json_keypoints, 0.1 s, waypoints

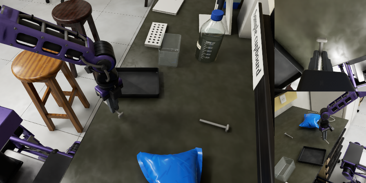R 466 270 62, 0 0 -100, -46 -89 0, 7. Camera 696 -83 666, -23 58 -78, 95 31 -5
{"arm": {"points": [465.7, 270.8, 182.1, 472.1, 282.6, 62.0, 459.5, 258.2, 62.1]}}

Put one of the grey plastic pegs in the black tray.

{"arm": {"points": [473.2, 317.5, 194.6, 477.6, 326.1, 74.6, 469.2, 308.0, 74.6]}}
